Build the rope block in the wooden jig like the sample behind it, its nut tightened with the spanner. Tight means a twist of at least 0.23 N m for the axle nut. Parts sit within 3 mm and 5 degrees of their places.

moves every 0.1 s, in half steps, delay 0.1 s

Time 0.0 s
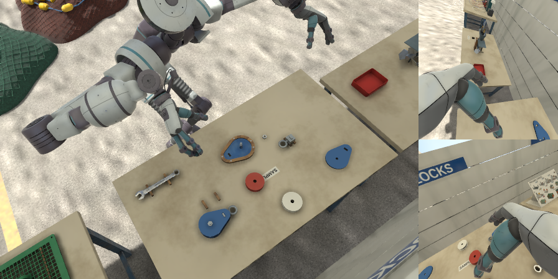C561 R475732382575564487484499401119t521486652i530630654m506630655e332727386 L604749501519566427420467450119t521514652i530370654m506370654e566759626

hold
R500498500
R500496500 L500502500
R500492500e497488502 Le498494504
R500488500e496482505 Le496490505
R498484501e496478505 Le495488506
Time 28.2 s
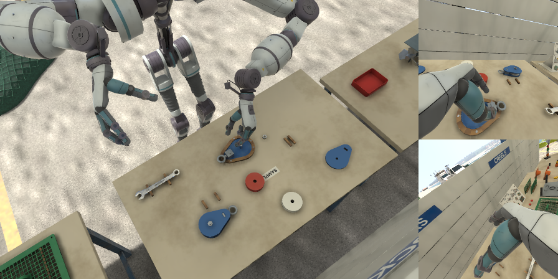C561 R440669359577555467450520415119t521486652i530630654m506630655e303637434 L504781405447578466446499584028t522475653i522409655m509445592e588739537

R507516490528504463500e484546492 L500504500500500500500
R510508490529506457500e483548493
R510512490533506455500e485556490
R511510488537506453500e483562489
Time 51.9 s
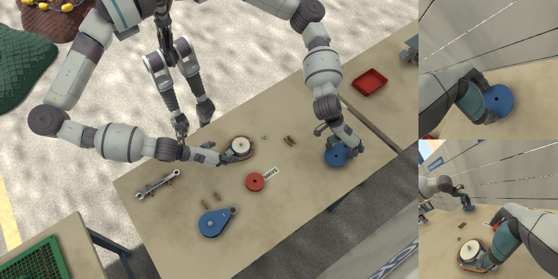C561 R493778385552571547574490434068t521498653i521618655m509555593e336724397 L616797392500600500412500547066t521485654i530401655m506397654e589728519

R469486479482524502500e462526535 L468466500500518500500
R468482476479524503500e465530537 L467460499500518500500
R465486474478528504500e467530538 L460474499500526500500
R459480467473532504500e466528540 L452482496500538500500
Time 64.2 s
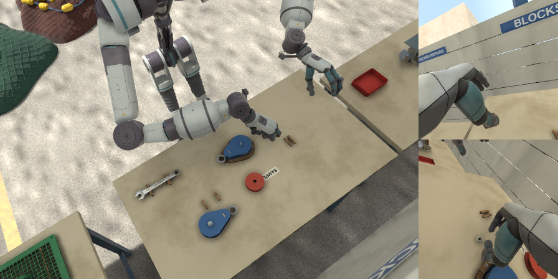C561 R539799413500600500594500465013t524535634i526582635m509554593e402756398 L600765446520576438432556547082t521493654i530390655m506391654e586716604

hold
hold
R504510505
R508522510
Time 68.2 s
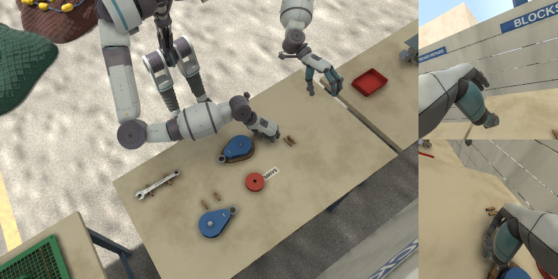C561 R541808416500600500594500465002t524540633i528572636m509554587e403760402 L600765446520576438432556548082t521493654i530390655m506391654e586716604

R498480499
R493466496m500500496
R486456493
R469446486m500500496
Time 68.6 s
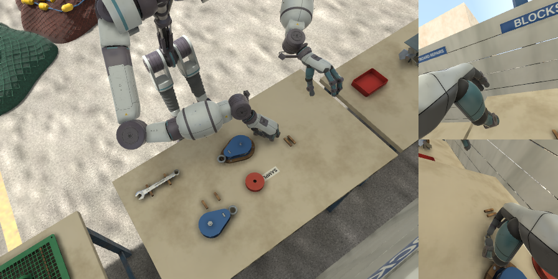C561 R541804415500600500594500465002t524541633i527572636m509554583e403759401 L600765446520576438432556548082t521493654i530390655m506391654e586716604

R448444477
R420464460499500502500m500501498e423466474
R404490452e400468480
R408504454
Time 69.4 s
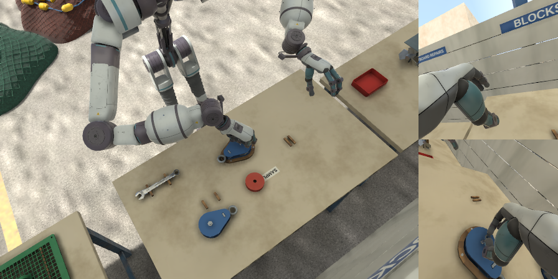C561 R513794402500600500594500465002t524541633i527572636m509555579e375749395 L599765446520576438433556548082t521493654i530390655m506391654e586716604

hold
hold
hold
hold
hold
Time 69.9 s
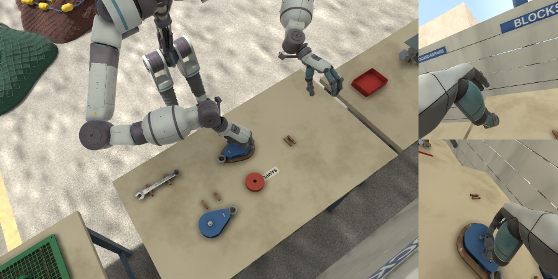C561 R511794401500600500594500465002t524541633i527572636m509555579e372749395 L600765446520576439432556548082t521493654i530390655m506391654e586716604

hold
R505500506
R510500510
R509502511
R507504507501502498500
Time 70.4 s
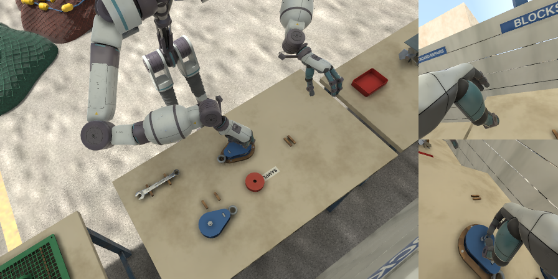C561 R512794402500600500594500465002t524541633i527572636m509555579e374749395 L600765446520576439432556548082t521493654i530390655m506391654e586716604

R504504505
hold
hold
hold
hold
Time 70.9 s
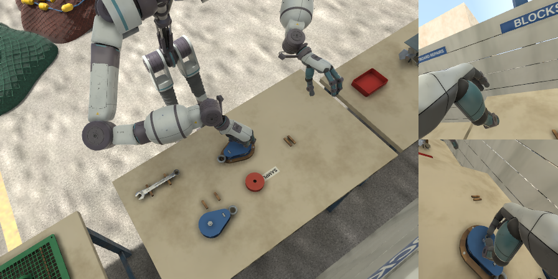C561 R513795403500600500593500464002t524541633i527572636m509555579e374750396 L600765446520576439432556548082t521493654i530390655m506391654e586716604

R501502498
R501504498499498502500
R500506500
R500506500
hold
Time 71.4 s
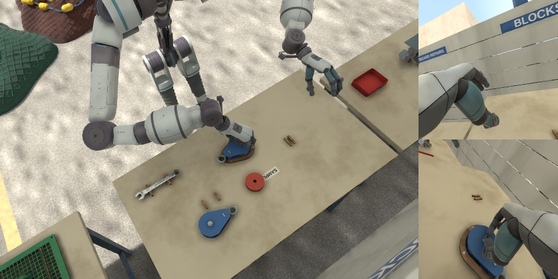C561 R513796403500600500594500465002t524541633i527572636m509555579e375750396 L600765446520576439432556548082t521493654i530390655m506391654e586716604

R500502500
R500502500
R500504500
R500506500
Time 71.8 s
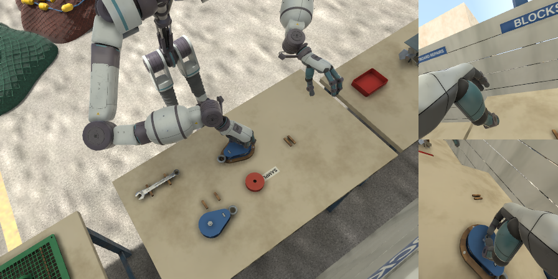C561 R513796403500600500594500465002t524540633i527572636m509555579e375750396 L600765446520576438432556548082t521493654i530390655m506391654e586716604

hold
R500504500
R500504500
R500506500
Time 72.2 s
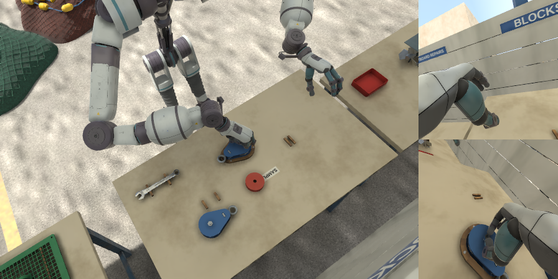C561 R513797403500600500594500465002t524541633i527571636m509555579e375751396 L600765446520576438432556548082t521493654i530390655m506391654e586716604

R500504500
R500506500t502510496m500501500
R500508500t502511496
R500500500
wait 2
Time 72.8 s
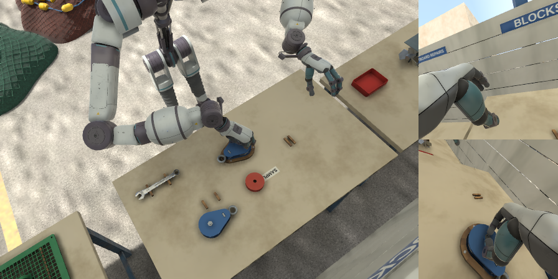C561 R513797403500600500594500465003t524541634i527572636m509556579e374751396 L600765446520576439432556548082t521493654i530390655m506391654e586716604

hold
hold
hold
R500502500t502508496i501492495
R500504500t501503499i501497499
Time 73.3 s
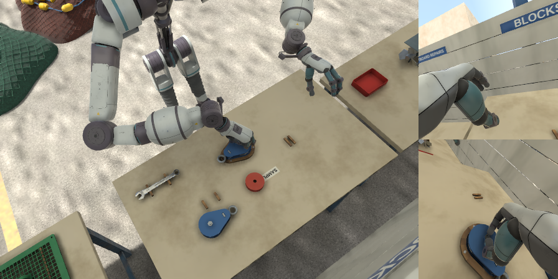C561 R513797403500600500594500465003t524541634i527572636m509556579e375751396 L600765446520576438432556548082t521493654i530390655m506391654e586716604

R499508502t500499500i500501500
R499510502
R498512503t500499500i500501500
R499512504t500498500i500501500
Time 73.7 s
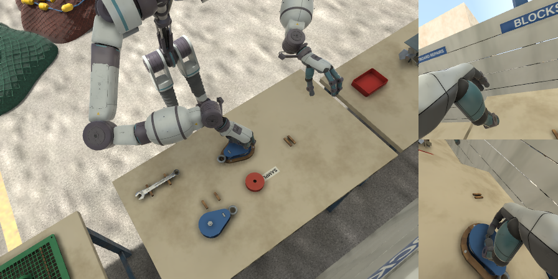C561 R513798403500600500594500465004t524540633i527573636m509556579e374751397 L600765446520576439432556548082t521493654i530390655m506391654e586716604

R499510502t500497500i500503500
R501506498t500493500i499508499m500499503
R507502483t500492500i498512499m500499508
R515500474t500495500i498511499m500498509
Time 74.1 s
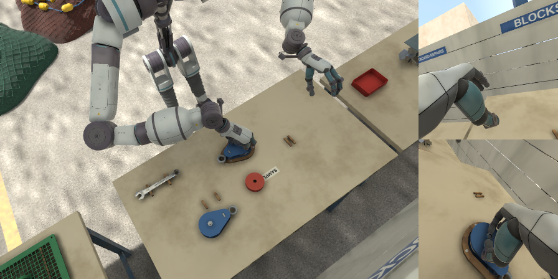C561 R513800403499600500594500465012t524535633i527578635m509555580e374752397 L600765446520576438432556548082t521493654i530390655m506391654e586716604

R522500500t501500500m500499509
R517502536t500502500i500499500m500500506
R489500548t502503499m500501504
R464500536t503503499i500497501
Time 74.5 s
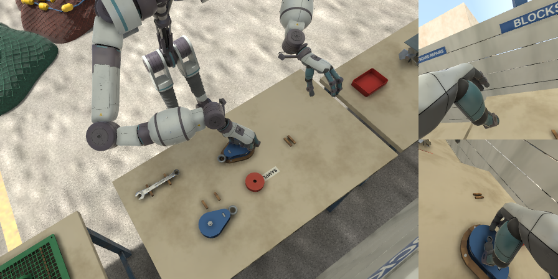C561 R515800405500600500594500465018t522532634i525586635m509554591e377753397 L599765446520576439433556548082t521493654i530390655m506391654e586716604

R457500492m500500501
R473500458i500499500e468478493
R511502452m500500501e508484488
R539504468t500499500i500496499e537498492
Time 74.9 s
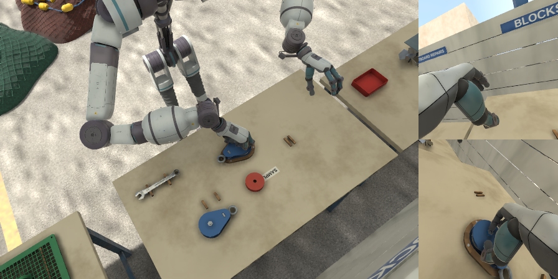C561 R509800402500600499594500465015t524534633i525585636m509554592e371752398 L600765447520576438432556548082t521493654i530390655m506391654e586716604

R544502510e544512499
R527500542e530516506
R489500548e494512508
R460500534t504503499e464502507
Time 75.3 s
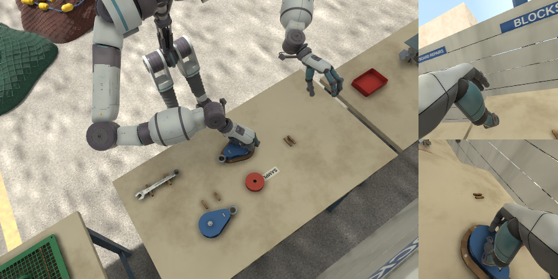C561 R516800405500600500594500465017t522531634i526582635m509554593e377753397 L600765446520576439432556548082t521493654i530390655m506391654e586716604

R456500490t501502499i500501500
R474500456t500501500
R512502450
R539502468i500496499
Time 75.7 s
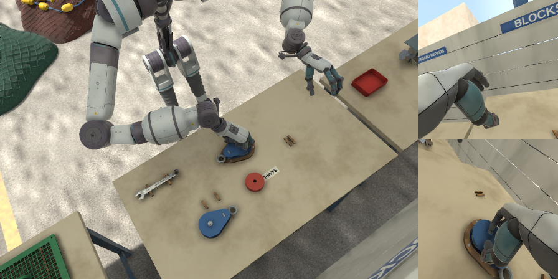C561 R509800402500600499594500465016t524534633i526585635m509554593e371751397 L600765447520576438432556548082t521493654i530390655m506391654e586716604

R544500510
R527500542
R489500548
R460500534t504503499
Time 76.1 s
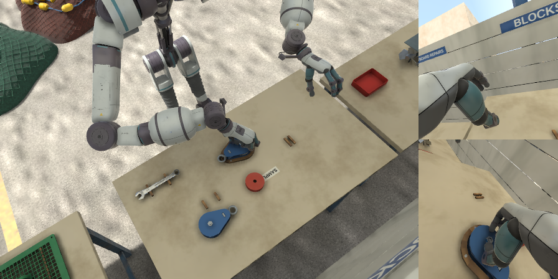C561 R516800405500600500594500465017t522531634i526583635m509554593e377753397 L600765446520576439432556548082t521493654i530390655m506391654e586716604

R456500490e455484498
R473500458t500501500e470476491
R511502452t499500500e507486490
R540504469
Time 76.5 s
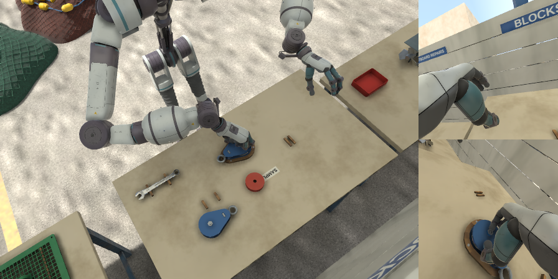C561 R509800402499600499594500465015t524534633i525585636m509554593e371751397 L600765447520576438432556548082t521493654i530390655m506391654e586716604

R545500509
R528500541
R489500548t502501500
R462500535t505503499
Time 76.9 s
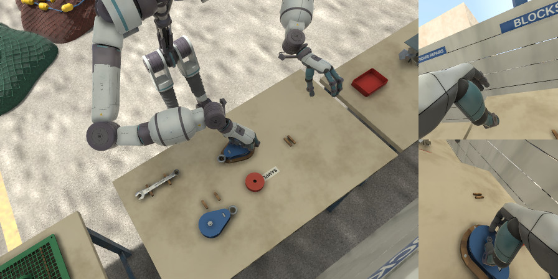C561 R515800405500600500594500465017t521532634i526582635m509554593e377753397 L600765446520576439432556548082t521493654i530390655m506391654e586716604

R456500490t502501499
R473500458
R511502452i500499500
R540504469i500496499e538496490
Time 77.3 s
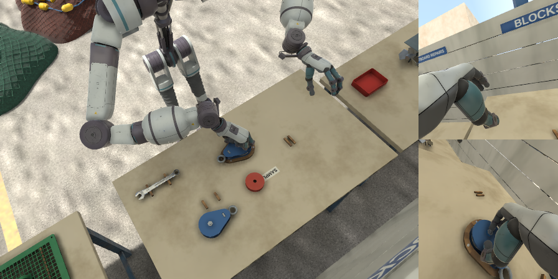C561 R509800402500600499594500465016t525534633i525585635m509554593e371752398 L600765447520576438432556548082t521493654i530390655m506391654e586716604

R544500510i500499500e545506494
R527500542
R489500548
R462498535
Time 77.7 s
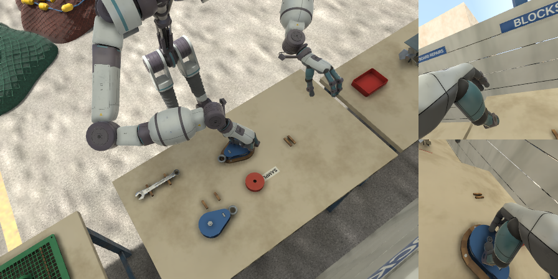C561 R515800405500600500594500465016t523532634i526582635m509554593e377752397 L600765446520576439432556548082t521493654i530390655m506391654e586716604

R456500490i500501500
R473500458
R511502452
R539504468i500496499
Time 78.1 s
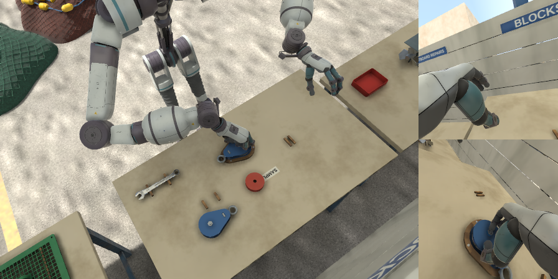C561 R509800402500600499594500465016t524533633i526585636m509554593e371752398 L600765447520576438432556548082t521493654i530390655m506391654e586716604

R545502509e546508497
R527500542e529512503
R489498548e493510507
R460500534i500500501e463502509
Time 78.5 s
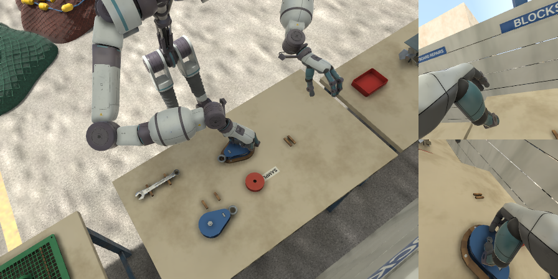C561 R516800405500600500594500465017t523531633i526583635m509554593e377752397 L600765446520576439432556548082t521493654i530390655m506391654e586716604

R456500490e454488500
R470500458e467482495
R497502454e493488493
R513504467i500496499e511494495
